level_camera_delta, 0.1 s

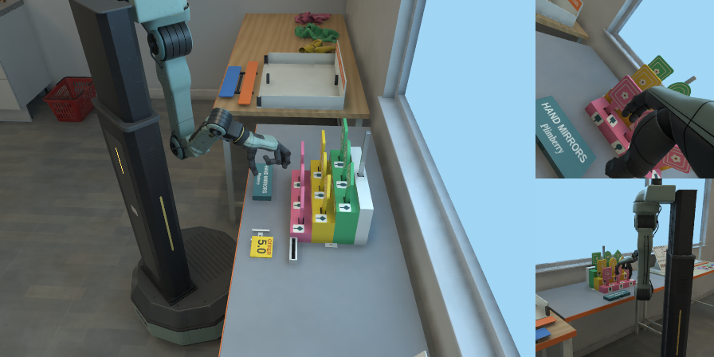R -1 848 1124, 19 98 -6, 95 -17 26, 85, tips 19 4 148, 31 109 150, 8 109 150, -13 48 79. Base. Camera 994, 0 63 78, 100 1 0

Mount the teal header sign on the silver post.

R491522513506513512501t500500500i500501500m500500500r500500500 B500500500
